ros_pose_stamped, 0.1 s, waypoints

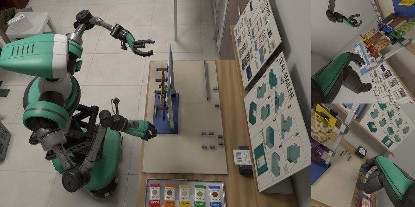R 545 -256 1033, 26 1 -97, 97 0 26, 30, tips 15 24 125, 23 69 125, 7 69 125, -10 40 66, -21 39 59. L 548 184 1145, 100 -5 0, 5 100 0, 60, tips 15 -10 125, 24 -84 125, 6 -84 125, -10 -40 66, -21 -39 60. Base. Camera 685 -817 2079, -9 57 -82, 100 4 -7
right_pose: {position: {x: 0.5450, y: -0.2559, z: 1.0333}, orientation: {x: 0.702, y: 0.700, z: 0.094, w: 0.090}}
right_gripper: {position: 0.0301}
right_thumb: {thumb_x: 0.0152, thumb_y: 0.0241, thumb_z: 0.1245}
right_index: {index_x: 0.0234, index_y: 0.0690, index_z: 0.1255}
right_middle: {middle_x: 0.0066, middle_y: 0.0694, middle_z: 0.1251}
right_ring: {ring_x: -0.0097, ring_y: 0.0401, ring_z: 0.0660}
right_little: {little_x: -0.0211, little_y: 0.0390, little_z: 0.0592}
left_pose: {position: {x: 0.5476, y: 0.1836, z: 1.1452}, orientation: {x: 0.015, y: 0.705, z: -0.018, w: 0.709}}
left_gripper: {position: 0.0597}
left_thumb: {thumb_x: 0.0149, thumb_y: -0.0095, thumb_z: 0.1246}
left_index: {index_x: 0.0238, index_y: -0.0841, index_z: 0.1254}
left_middle: {middle_x: 0.0063, middle_y: -0.0844, middle_z: 0.1253}
left_ring: {ring_x: -0.0098, ring_y: -0.0404, ring_z: 0.0658}
left_little: {little_x: -0.0212, little_y: -0.0395, little_z: 0.0595}
base: {forward: 0.0000, left: 0.0000, turn_left: 0.000}

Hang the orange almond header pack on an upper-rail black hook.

right_pose: {position: {x: 0.5452, y: -0.2555, z: 1.0327}, orientation: {x: 0.704, y: 0.698, z: 0.090, w: 0.093}}
right_gripper: {position: 0.0292}
right_thumb: {thumb_x: 0.0152, thumb_y: 0.0243, thumb_z: 0.1245}
right_middle: {middle_x: 0.0066, middle_y: 0.0687, middle_z: 0.1256}
right_ring: {ring_x: -0.0098, ring_y: 0.0402, ring_z: 0.0659}
right_little: {little_x: -0.0209, little_y: 0.0390, little_z: 0.0592}
left_pose: {position: {x: 0.5491, y: 0.1853, z: 1.1454}, orientation: {x: 0.016, y: 0.705, z: -0.015, w: 0.709}}
left_gripper: {position: 0.0593}
left_thumb: {thumb_x: 0.0150, thumb_y: -0.0093, thumb_z: 0.1246}
left_index: {index_x: 0.0238, index_y: -0.0843, index_z: 0.1254}
left_middle: {middle_x: 0.0063, middle_y: -0.0846, middle_z: 0.1253}
left_ring: {ring_x: -0.0099, ring_y: -0.0401, ring_z: 0.0658}
left_little: {little_x: -0.0210, little_y: -0.0395, little_z: 0.0596}
base: {forward: -0.0003, left: 0.0000, turn_left: 0.000}
